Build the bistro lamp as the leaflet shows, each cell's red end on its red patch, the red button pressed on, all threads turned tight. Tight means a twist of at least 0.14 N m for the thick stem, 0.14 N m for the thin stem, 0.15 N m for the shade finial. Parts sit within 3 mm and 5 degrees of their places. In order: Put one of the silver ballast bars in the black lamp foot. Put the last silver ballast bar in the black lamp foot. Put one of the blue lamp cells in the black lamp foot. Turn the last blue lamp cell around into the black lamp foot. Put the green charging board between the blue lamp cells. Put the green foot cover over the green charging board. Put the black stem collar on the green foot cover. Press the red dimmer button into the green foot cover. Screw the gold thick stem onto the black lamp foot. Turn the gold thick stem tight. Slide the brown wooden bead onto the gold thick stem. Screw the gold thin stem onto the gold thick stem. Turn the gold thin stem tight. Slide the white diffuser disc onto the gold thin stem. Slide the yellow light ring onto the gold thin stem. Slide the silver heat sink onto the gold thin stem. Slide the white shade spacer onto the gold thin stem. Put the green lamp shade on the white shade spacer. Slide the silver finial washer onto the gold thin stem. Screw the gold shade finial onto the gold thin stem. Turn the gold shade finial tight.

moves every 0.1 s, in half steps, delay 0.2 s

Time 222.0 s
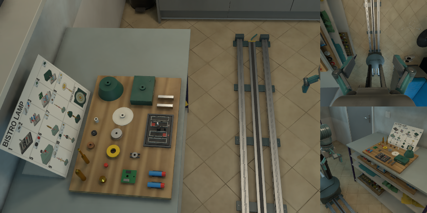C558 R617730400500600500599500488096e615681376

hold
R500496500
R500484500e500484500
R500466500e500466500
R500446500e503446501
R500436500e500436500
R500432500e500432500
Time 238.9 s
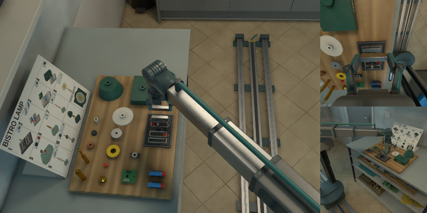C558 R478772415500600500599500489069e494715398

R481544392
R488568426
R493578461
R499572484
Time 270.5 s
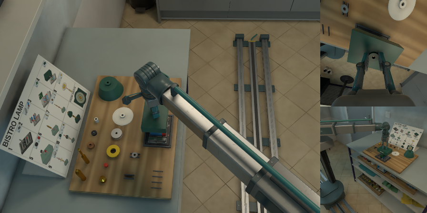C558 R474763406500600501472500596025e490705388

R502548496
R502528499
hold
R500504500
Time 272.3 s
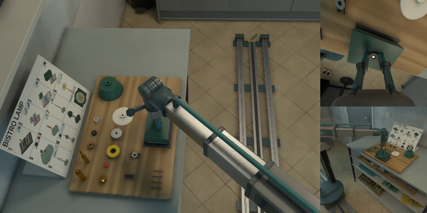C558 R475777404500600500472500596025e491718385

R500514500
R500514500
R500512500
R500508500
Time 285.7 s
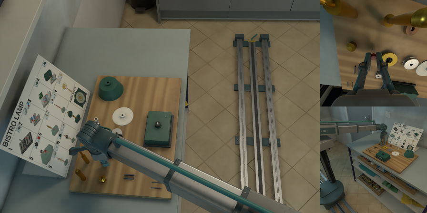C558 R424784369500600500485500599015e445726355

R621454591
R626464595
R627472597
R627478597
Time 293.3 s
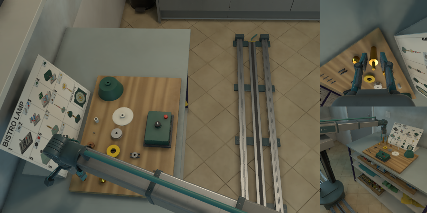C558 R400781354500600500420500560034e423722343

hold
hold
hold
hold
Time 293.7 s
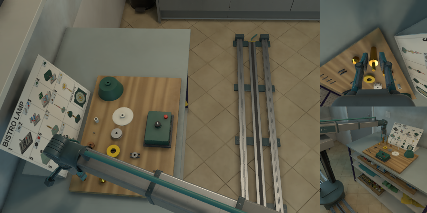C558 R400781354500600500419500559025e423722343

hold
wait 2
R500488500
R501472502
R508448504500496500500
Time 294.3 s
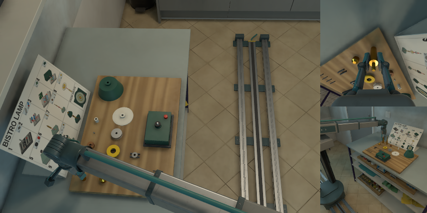C558 R400781354500600500419500559020e423722343

R520428511500490500500
R550420534500476500500
R582420555500462500500
R611432574500452500500
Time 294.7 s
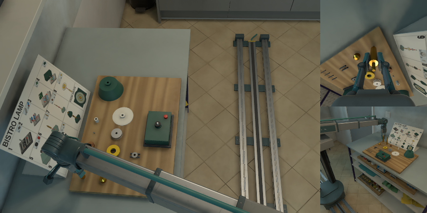C558 R401775354500600500418500557020e424717344

R625444584500444500500
R633456588500440500500
R636464591502438499500
R638470592502438499500
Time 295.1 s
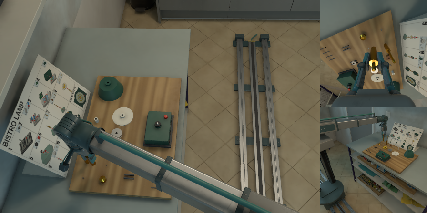C558 R416763364500600500407500537020e438706352

R638476592502438499500
R638482592500438500500
R639486593500438500500
R639490593500438500500
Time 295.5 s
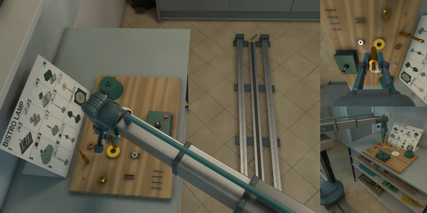C558 R438758379500600500400500504020e458702364

R638496592502440499500
R629508586502446499500
R613518576502454499500
R578532553500468500500
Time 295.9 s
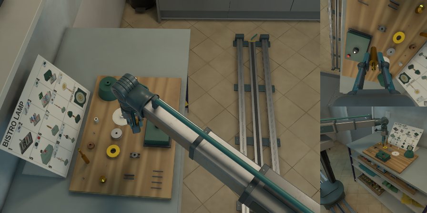C558 R460756393500600500404499471020e478700376

R545538530
R518534512
hold
hold
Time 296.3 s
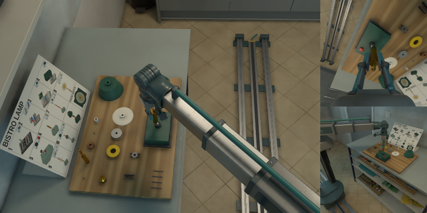C558 R474760403499600500412499452020e491704384

hold
hold
hold
R502502499
R502506499
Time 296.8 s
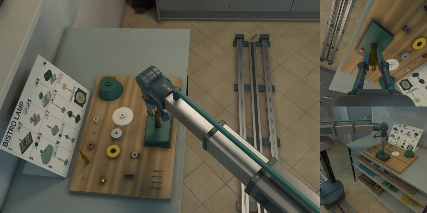C558 R475763404500600500413500451020e492706385

R502508499
R500510500
R499510498
R499508498
R500506500
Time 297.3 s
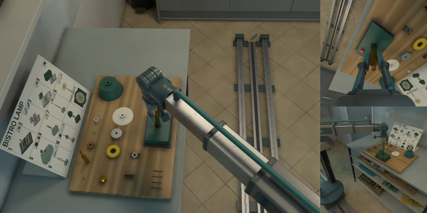C558 R475764403500600500413500451020e492707385

hold
hold
R500504500500546500500
R500504500500592500500
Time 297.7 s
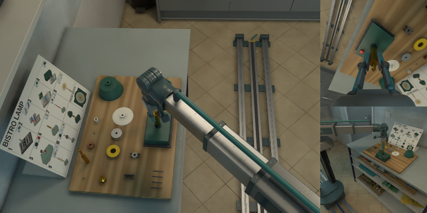C558 R475765403500600500413500451020e492708385

R500504500500630500500
R500504500500646500500
R500504500500650500500
R500504500500652500500
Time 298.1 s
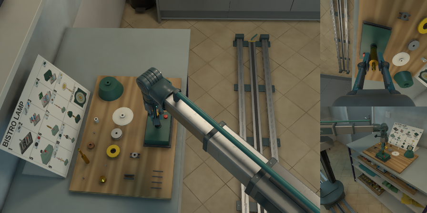C558 R475765403500600500400500495020e492708385

R500504500500654500500
R500504500500654500500
R500504500500654500500
R500504500500654500500
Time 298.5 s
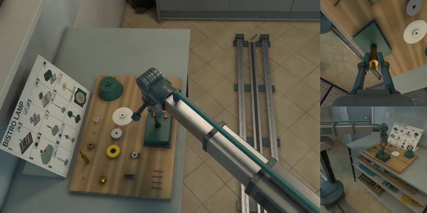C558 R475765403500600500428500570020e492708385

R500504500500654500500
R500504500500654500500
R500504500500654500500
R500504500500654500500
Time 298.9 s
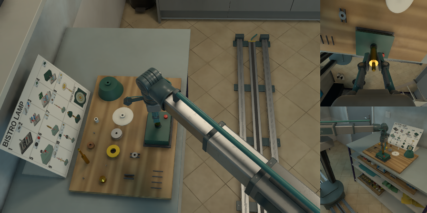C558 R475765403500600500503500600020e491708385

R500504500500654500500
R500504500500654500500
R500504500500654500500
R500504500500654500500
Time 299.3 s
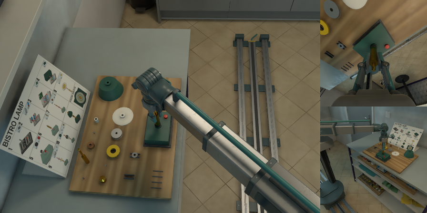C558 R475765404500600500576500565020e491708385

R500504500500654500500
R500504500500654500500
R500504500501654502500
R500504500501654502500
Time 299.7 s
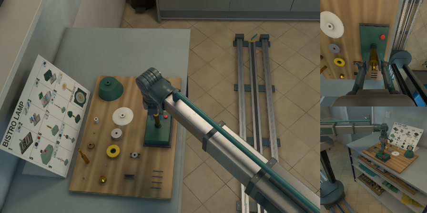C558 R475765404500600500599500488020e491708385

R500504500500654500500
R500504500500654500500
R500504500500654500500
R500504500501654502500
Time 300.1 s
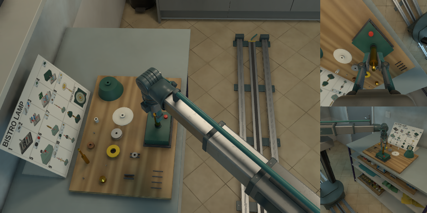C558 R475765404500600500558500418020e491708385

R500504500500654500500
R500504500500648500510
R500504500500612500509
R500504500500572500500
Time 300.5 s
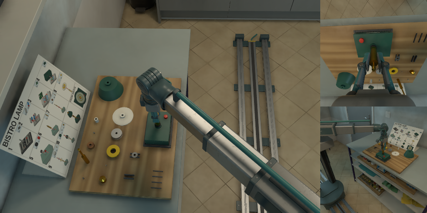C558 R475765403500600500479500402020e492708385

hold
hold
hold
hold
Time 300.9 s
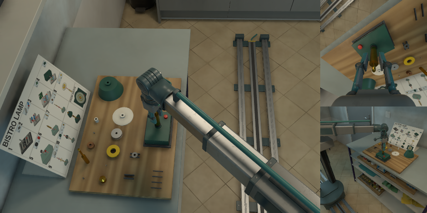C558 R475766403500600500442500418029e492708385

hold
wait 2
R500500500500454500500
R500500500500408500500
R500500500500370500500
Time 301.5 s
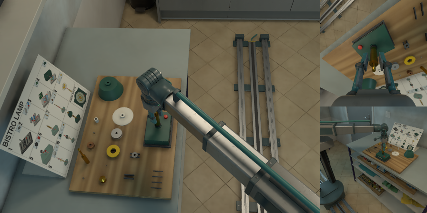C558 R475765403500600500442500419029e492708385

R500500500500356500500
R500500500500350500500
R500500500500348500500
R500500500500348500500
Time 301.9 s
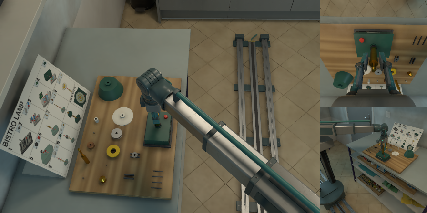C558 R475765403500600500504500400029e492708385

R500500500500348500500
R500500500500348500500
R500500500500348500500
R500500500500348500500
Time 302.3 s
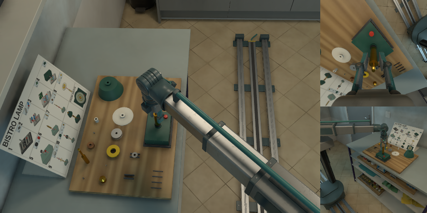C558 R475765403500600500576500436029e491708385

R500500500500348500500
R500500500500348500500
R500500500500348500500
R500500500500348500500
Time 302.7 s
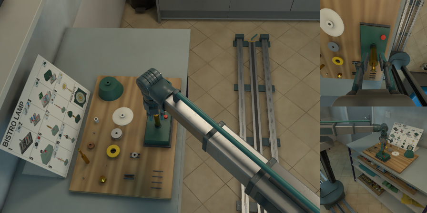C558 R475765403500600500599500513029e492708385

R500500500500348500500
R500500500500346500500
R500500500500346500500
R500500500500348500500
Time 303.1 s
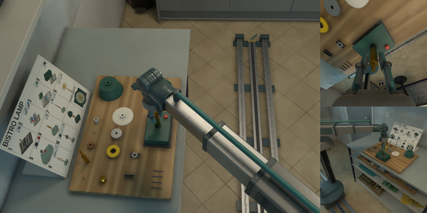C558 R475765403500600500558500582029e492708385

R500500500500348500500
R500500500500348500500
R500500500500348500500
R500500500502348499500
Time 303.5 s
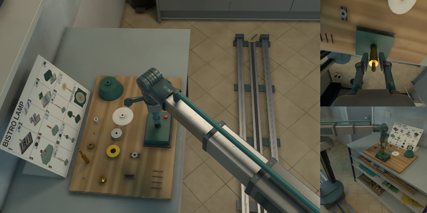C558 R475765403500600500478500598029e492708385

R500500500502348499500
R500500500500346500500
R500500500500346500500
R500500500500348500500
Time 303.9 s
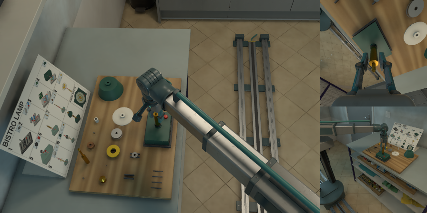C558 R475765403500600500413500550029e492708385

R500500500500354500481
R500500500500390500500
R500500500500430500500
hold
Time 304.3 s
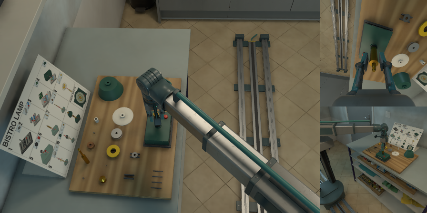C558 R475765403500600500404500471029e492708385

R500500500500486500500
hold
hold
hold
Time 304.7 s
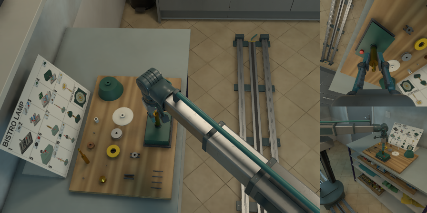C558 R475765403500600500413500451020e492708385

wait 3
R500502500500546500500
R500502500500592500500
R500502500500630500500
R500502500500646500500
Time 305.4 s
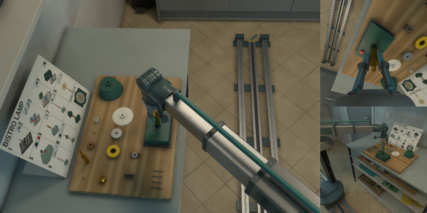C558 R475765403500600500408500460020e492708385

R500502500500650500500
R500502500500652500500
R500502500500652500500
R500502500500652500500
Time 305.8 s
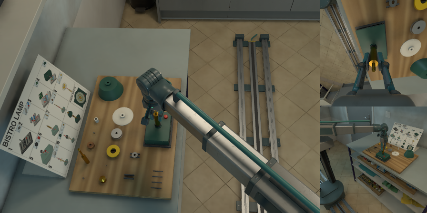C558 R475765403500600500407500536020e492708385

R500502500500652500500
R500502500500654500500
R500502500500654500500
R500502500500654500500
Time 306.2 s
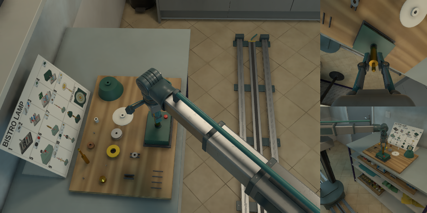C558 R475765403500600500463500593020e492708385

R500502500500652500500
R500502500500652500500
R500502500500652500500
R500502500500652500500
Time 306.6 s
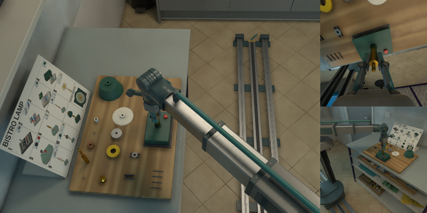C558 R475766403500600500544500590020e491708385

R500502500500652500500
R500502500500654500500
R500502500500654500500
R500502500500654500500
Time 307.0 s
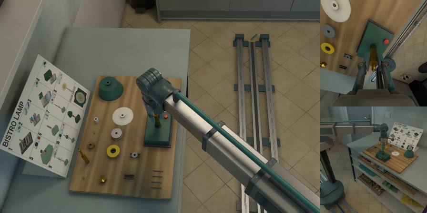C558 R475766403500600500596500528020e491709385

R500502500500652500500
R500502500500652500500
R500502500500652500500
R500502500500652500500
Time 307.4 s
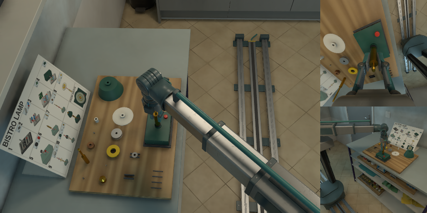C558 R475766403500600500585500448020e491709385

R500502500500652500500
R500502500500654500500
R500502500500654500500
R500502500500646500510
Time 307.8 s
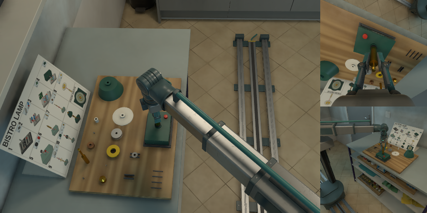C558 R475766403500600500519500402020e492709385

R500502500500610500509
R500500500500570500500
R500500500
hold
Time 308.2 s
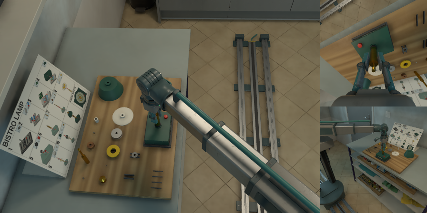C558 R475766403500600500449500414027e492709385

hold
hold
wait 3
R500500500500454500500
R500500500500408500500
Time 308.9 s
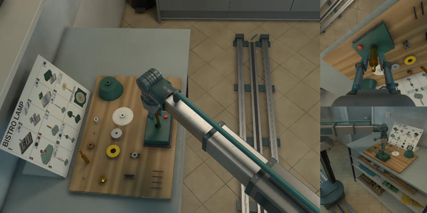C558 R475766403500600500441500419029e492709385

R500500500500370500500
R500500500500356500500
R500500500500350500500
R500500500500348500500
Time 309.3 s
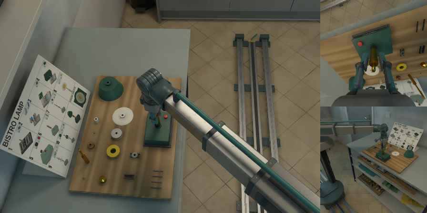C558 R475766403500600500474500403029e492709385

R500500500500348500500
R500500500500348500500
R500500500500348500500
R500500500500348500500
